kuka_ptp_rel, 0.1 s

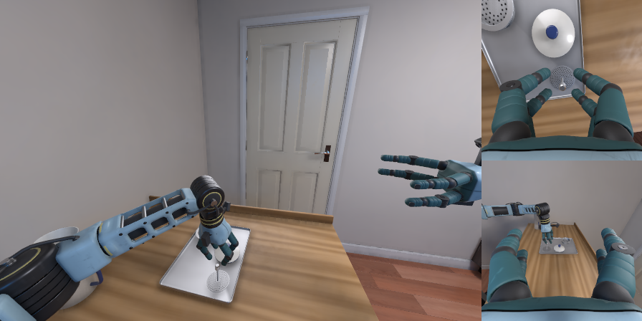R joints 55 47 8 77 -60 97 -136, 498 -325 361, 29 95 -7, 95 -28 11, 112, tips 19 -66 131, 19 66 131, -19 66 131, -19 -66 131. L joints 88 27 -75 87 -99 95 -53, 546 80 94, 18 -7 -98, -35 -94 0, 32, tips 19 24 131, 19 -24 131, -19 -24 131, -19 24 131. Torso joints 635. Base. Head 2 17. Camera 148 2 502, 96 4 -29, 4 -100 0

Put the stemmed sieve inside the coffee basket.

L: PTP_REL {A1 -0.41, A2 0.06, A3 -0.26, A4 0.10, A5 -0.32, A6 -0.46, A7 0.04}
L: GRIP(32.3)
